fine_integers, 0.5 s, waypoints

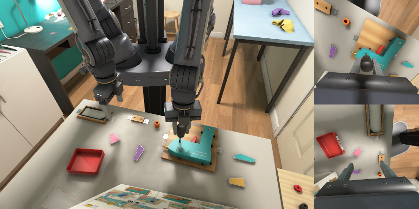R 371 -160 149, 0 0 -100, -94 35 0, 80. L 467 77 110, 2 2 -100, 2 100 2, 31. Base. Camera 850 -16 616, -72 2 -70, 6 100 -2
37059,-15964,14915,-17849,25831,47,8029,46725,7709,11003,280,31237,368,3099,0,0,0

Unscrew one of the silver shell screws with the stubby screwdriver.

37060,-15981,14892,-17847,25824,35,8030,46849,7518,10846,-17842,25806,417,0,0,0,-1
